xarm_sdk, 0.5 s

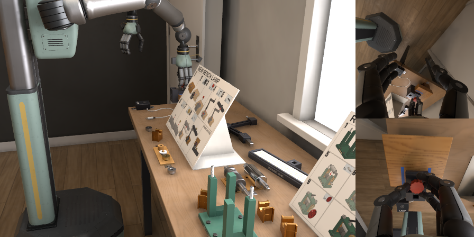R 609 -1 130, 0 0 -100, 11 -99 0, 26, tips 0 -18 145, 23 13 145, 0 25 147, -23 14 146. L 405 272 260, -1 0 -100, 86 51 -1, 75, tips 0 48 145, 23 -45 147, 0 -45 147, -23 -45 147. Base. Camera 180 -1601 557, 23 91 -35, 97 -24 0
right.set_servo_cartesian([609.0, -0.9, 129.7, -179.9, 0.1, 6.5])
right.set_gripper_position(175)
right.move_thumb(0.0, -18.1, 144.5)
right.move_index(23.0, 12.7, 145.4)
right.move_middle(0.0, 25.5, 146.8)
right.move_ring(-23.0, 14.4, 146.1)
left.set_servo_cartesian([405.2, 272.5, 259.8, -179.7, -0.2, 120.6])
left.set_gripper_position(508)
left.move_thumb(0.0, 47.6, 145.3)
left.move_index(23.0, -45.4, 146.9)
left.move_middle(0.0, -45.4, 146.9)
left.move_ring(-23.0, -45.4, 146.9)
base.move(0.0, 0.0, 0.0)

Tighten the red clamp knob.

right.set_servo_cartesian([611.3, -4.8, 129.6, -179.9, 0.1, -59.8])
right.set_gripper_position(71)
right.move_thumb(0.0, -6.5, 140.0)
right.move_index(23.0, 10.6, 144.3)
right.move_middle(0.0, 15.7, 143.8)
right.move_ring(-23.0, 9.5, 144.0)
left.set_servo_cartesian([404.9, 273.0, 259.8, -179.7, -0.2, 120.6])
left.set_gripper_position(514)
left.move_thumb(0.0, 48.1, 145.3)
left.move_index(23.0, -45.8, 146.9)
left.move_middle(0.0, -46.7, 146.9)
left.move_ring(-23.0, -45.8, 146.9)
base.move(0.0, 0.1, 0.0)
